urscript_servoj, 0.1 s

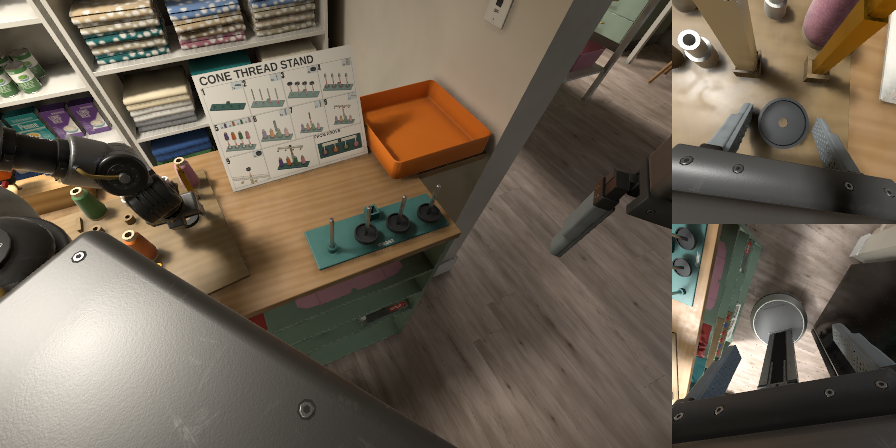R joints 132 24 -91 130 -76 39 -160, 362 -136 1269, 0 0 -100, 0 -100 0, 110. L joints 79 86 -123 114 -36 -45 -24, 348 611 886, 32 39 -87, 77 -63 0, 72. Torso joints 838. Base. Head 29 54. Camera 114 36 1524, 51 29 -81, 49 -87 0
servoj([2.3031, 0.4192, -1.5932, 2.2607, -1.3186, 0.6849, -2.7879]) # right
rq_move(0) # right
servoj([1.3746, 1.4955, -2.1531, 1.9824, -0.6237, -0.7897, -0.4254]) # left
rq_move(88) # left
set_torso([0.838])
set_base([0.000, 0.000, 0.0000])
set_head([0.5112, 0.9465])

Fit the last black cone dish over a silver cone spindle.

servoj([2.3029, 0.4193, -1.5937, 2.2602, -1.3188, 0.6846, -2.7887]) # right
servoj([1.3753, 1.4918, -2.1532, 1.9809, -0.6264, -0.7895, -0.4215]) # left
rq_move(181) # left
set_base([0.000, 0.000, -0.0005])
